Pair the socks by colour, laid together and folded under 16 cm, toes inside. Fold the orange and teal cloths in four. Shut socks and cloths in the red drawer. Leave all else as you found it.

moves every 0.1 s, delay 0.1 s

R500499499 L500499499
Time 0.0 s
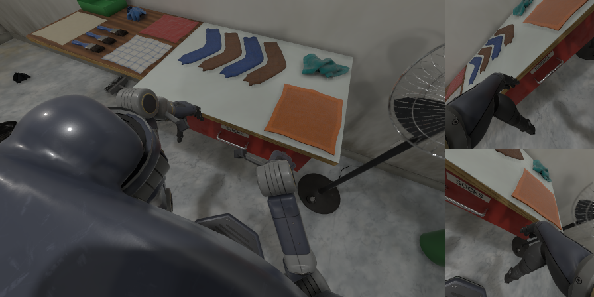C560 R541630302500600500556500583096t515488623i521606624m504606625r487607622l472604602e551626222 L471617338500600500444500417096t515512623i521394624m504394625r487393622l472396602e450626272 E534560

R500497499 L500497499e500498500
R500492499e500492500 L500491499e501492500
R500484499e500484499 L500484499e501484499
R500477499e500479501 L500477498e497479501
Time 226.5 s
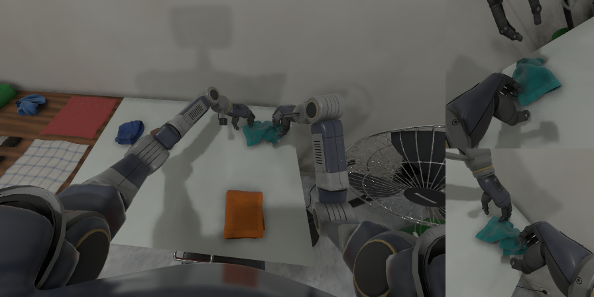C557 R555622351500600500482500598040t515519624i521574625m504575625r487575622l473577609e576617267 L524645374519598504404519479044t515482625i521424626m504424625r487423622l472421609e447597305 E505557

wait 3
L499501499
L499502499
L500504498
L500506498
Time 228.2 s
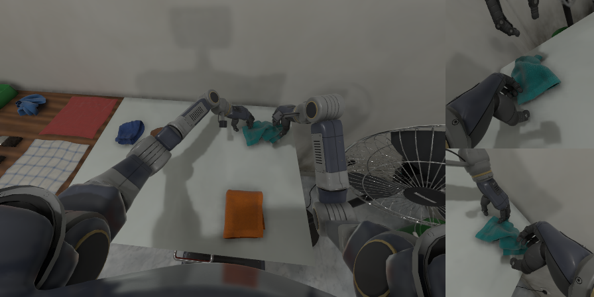C557 R555622352500600500482500598040t515519624i521574625m504575625r487575622l473577609e576617267 L524648375519598504404519479044t515482624i521423626m504423625r487423622l472421609e448598305 E505557

L500501499t500494499m500501500r500506500l500506500
L501500499t501489498i500505499m500502499
Lt501484497i500509499m500504499r500504500l500504500
L502500499t501487498i500508499r500502500l500502500
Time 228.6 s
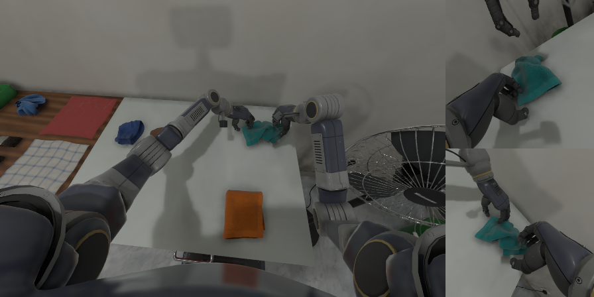C557 R555622352500600500482500598040t515519624i521574625m504575625r487575622l473577609e576617267 L525648375519598504404519479033t515474623i521426625m504426625r487429622l472427609e448597305 E505557

L502500499t499504502i500501501m500501501
L502500499t499506503i500503501m500503501r500503500l500503500
L502500499m500504501
L503500499t500498500i500505500m500504500r500505500l500505500
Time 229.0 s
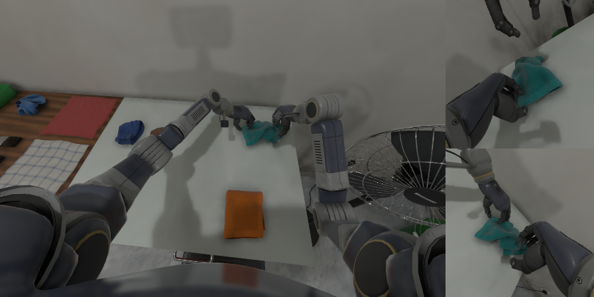C557 R555622351500600500482500598040t515519624i521574625m504575625r487575622l473577609e576617267 L526648375519598504404519479027t515473625i521432626m504430625r487431622l472429609e449597305 E505557

L502500499m500505500
L502500499t501492498i500505499m500501500r500506500l501506500
L502500499t501485496i500508498m500503499
L503500499t502481494i499510497m500504499r500504500l500504500
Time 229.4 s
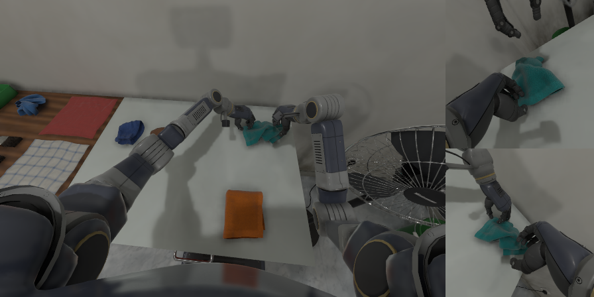C557 R555622352500600500482500598040t515519624i521574625m504575625r487575622l473577609e576617267 L527648375519598504404519479017t515467623i521437625m504435625r487437622l472435609e450597306 E505557

L503500499i499509497m500503499
L502500500t501492497i500507498m500502500r500502500l500502500
Lt500496499m500501500r500502500l500502500
Lt500496499i500505499m500501500r500502500
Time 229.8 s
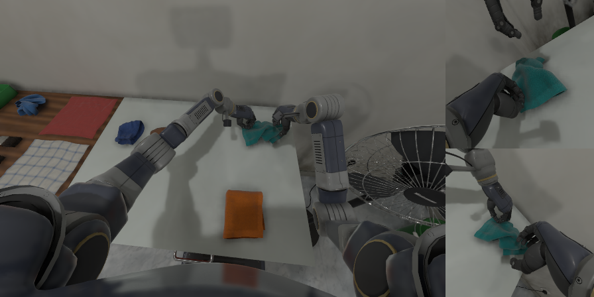C557 R555622351500600500482500598040t515519624i521574625m504575625r487575622l473577609e576617267 L528648375519598504404519479000t517453619i521443624m504440623r487440622l472439609e451596306 E505557

Lt500495498i499506498m500501500r500502500l500502500
Lm500502500r500502500l500502500
L500499499t501494498i500507498
hold
Lm500501500r500501500l500501500
Lt501493498i499508498m500502500r500502500l500502500
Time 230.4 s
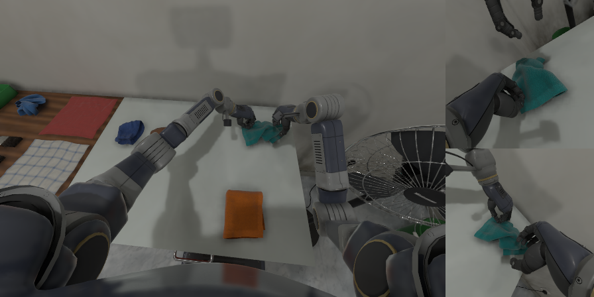C557 R555622351500600500482500598040t515519624i521574625m504575625r487575622l473577609e576617267 L528648375519598504404519479000t516452620i521444624m504442623r487444622l472442609e452596306 E505557

hold
Li499508497
Lt501492497i499509497m500502500r500502500l500502500
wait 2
Lt502491496i500510496m500502499r500501500
Ll501501500
hold
L499498498m500501500
L499495497
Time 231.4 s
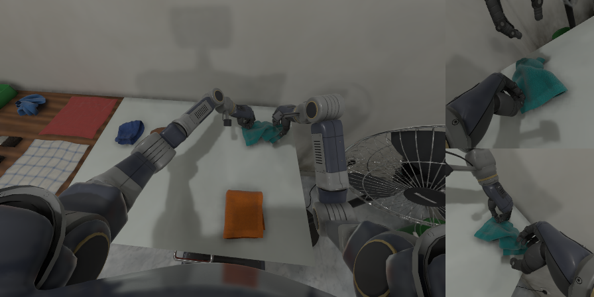C557 R555622351500600500482500598040t515519624i521574625m504575625r487575622l473577609e576617267 L528648375519598504404519479000t515452621i521445625m504445623r487447622l473446609e452596306 E505557

L499492497
L498489497
L497488497
L497487496t500507504i500502501m500500502r500504500l500504500
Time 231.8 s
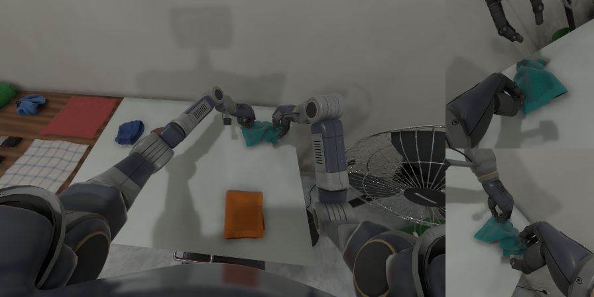C557 R555622351500600500482500598040t515519624i521574625m504575625r487575622l473577609e576617267 L528645375519598504404519479000t515452621i521445625m504445624r487447622l473446609e450596306 E505557

L497486494t500506504i500504501m500502502r500505500l500505500
L495486491t500503503i500505500m500503501r500505500
L494486488t500497501i500508498m500505500e487501499
L494486488t501496498i500505498m500501499r500497500l500497500
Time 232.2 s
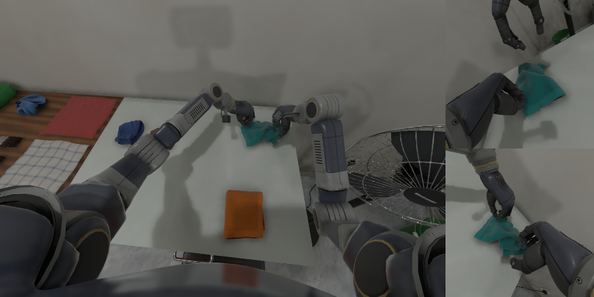C557 R555622351500600500482500598040t515519624i521574625m504575625r487575622l473577609e576617267 L527639372519598504404519479000t515458625i521447626m504447625r487452622l473450609e446597305 E505557

L496491492t501496498m500501499
Li499503499
Lt501495499i499504499m500501500
hold
